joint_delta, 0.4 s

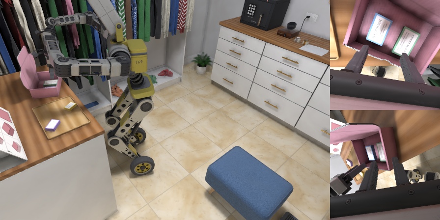R joints 112 61 -105 95 -52 62 33, 500 -201 1008, 22 63 -75, -2 -76 -65, 30. L joints 100 15 -87 91 -93 93 87, 467 9 961, 22 2 -98, 18 -98 2, 64. Torso joints 329. Base. Camera 140 1350 1676, -23 -74 -63, -96 26 4

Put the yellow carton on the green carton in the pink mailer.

R500500500500499500501500 L500695517678572541690500 B500500500
